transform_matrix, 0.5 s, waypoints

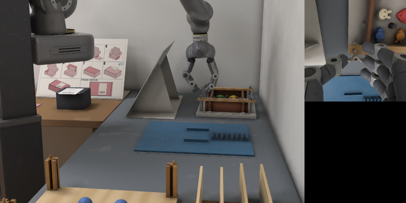R 636 -31 117, 3 -3 -100, 71 -70 5, 29, tips 0 -26 176, 30 21 178, 0 27 179, -30 23 177. Base. Camera -451 -1319 453, 54 81 -23, 83 -55 -1
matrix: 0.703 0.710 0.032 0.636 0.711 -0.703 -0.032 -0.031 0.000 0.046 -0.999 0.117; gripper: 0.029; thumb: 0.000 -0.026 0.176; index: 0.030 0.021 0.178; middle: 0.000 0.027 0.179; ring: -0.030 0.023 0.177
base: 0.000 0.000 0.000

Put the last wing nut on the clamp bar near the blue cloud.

matrix: 0.692 0.721 0.029 0.639 0.721 -0.691 -0.054 -0.024 -0.019 0.058 -0.998 0.110; gripper: 0.014; thumb: 0.000 -0.023 0.174; middle: 0.000 0.021 0.178
